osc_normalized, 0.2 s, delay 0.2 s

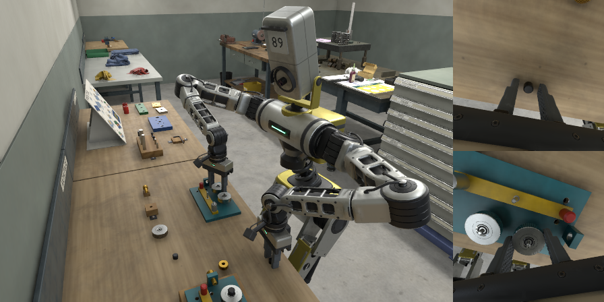R 288 -119 39, 0 0 -100, 38 -92 0, 49. L 312 256 15, 0 0 -100, -13 -99 0, 32. Base. Camera 745 778 690, -43 -78 -44, -87 49 0

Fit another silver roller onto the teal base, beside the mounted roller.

[0.000, 0.000, -0.006, 0.000, 0.000, 0.000, -0.17, 0.000, 0.000, 0.000, 0.000, 0.000, 0.000, 1.00, 0.000, 0.000, 0.000]
